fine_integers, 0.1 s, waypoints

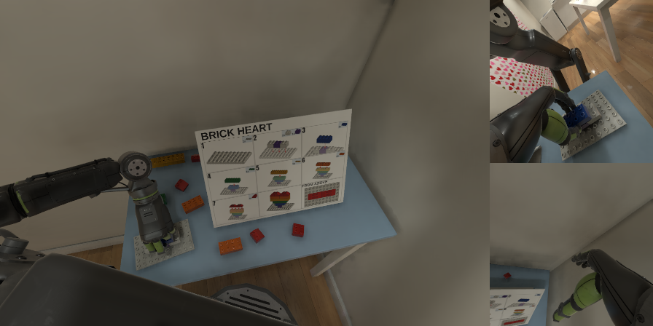R 585 -109 549, -1 0 -100, 100 0 -1, 96, tips 15 -12 123, 21 106 124, 4 106 125, -13 107 122, -28 104 102. L 221 293 46, -1 -2 -100, 83 56 -2, 27, tips 15 -25 124, 24 -67 125, 7 -67 125, -10 -42 56, -22 -41 51. Base. Camera 94 20 652, 58 15 -80, 25 -97 0
58502,-10927,54942,-22198,-22203,90,9600,1495,-1196,12309,2111,10564,12424,395,10618,12530,-1255,10668,12163,-2814,10436,10223,22062,29293,4628,-14695,-27736,294,2693,1528,-2522,12395,2400,-6737,12535,657,-6693,12519,-999,-4213,5628,-2165,-4139,5130,0,0,0

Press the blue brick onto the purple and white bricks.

58502,-10901,54960,-22198,-22204,70,9600,1493,-1192,12310,2112,10562,12425,394,10616,12531,-1256,10666,12163,-2814,10435,10224,22062,29293,3428,-14653,-27691,165,1065,2025,-6650,10488,2082,-4617,11725,545,-4576,11500,-999,-4313,5728,-2113,-4099,5168,-13,37,-4
